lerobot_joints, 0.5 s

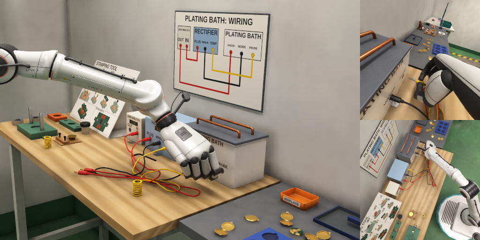R joints 32 37 72 -47 46 76, 721 -474 837, 37 -1 -93, -3 -100 -1, 0, tips 25 53 154, 26 79 156, 9 65 87, -15 62 78, -32 60 71. Torso joints 318. Base. Camera -62 -1312 1323, 61 75 -26, 78 -62 2
{"j1.pos": 31.7, "j2.pos": 36.7, "j3.pos": 72.1, "j4.pos": -47.1, "j5.pos": 46.2, "j6.pos": 76.4, "grip.pos": 0, "thumb_x.pos": 24.9, "thumb_y.pos": 52.8, "thumb_z.pos": 153.6, "index_x.pos": 26.2, "index_y.pos": 79.1, "index_z.pos": 156.2, "middle_x.pos": 9.3, "middle_y.pos": 64.5, "middle_z.pos": 87.5, "ring_x.pos": -14.7, "ring_y.pos": 61.6, "ring_z.pos": 78.4, "little_x.pos": -31.9, "little_y.pos": 60.2, "little_z.pos": 71.2, "t1.pos": 318.3, "forward.pos": 0.0, "left.pos": 0.0, "turn_left.pos": 0.0}

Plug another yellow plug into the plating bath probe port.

{"j1.pos": 31.4, "j2.pos": 39.4, "j3.pos": 67.5, "j4.pos": -45.1, "j5.pos": 47.9, "j6.pos": 71.4, "grip.pos": 0, "thumb_x.pos": 27.5, "thumb_y.pos": 62.6, "thumb_z.pos": 149.1, "index_x.pos": 28.0, "index_y.pos": 69.5, "index_z.pos": 150.6, "middle_x.pos": 9.3, "middle_y.pos": 64.7, "middle_z.pos": 88.6, "ring_x.pos": -14.3, "ring_y.pos": 61.9, "ring_z.pos": 78.3, "little_x.pos": -31.0, "little_y.pos": 59.7, "little_z.pos": 71.5, "t1.pos": 318.3, "forward.pos": 0.1, "left.pos": -0.2, "turn_left.pos": 0.0}
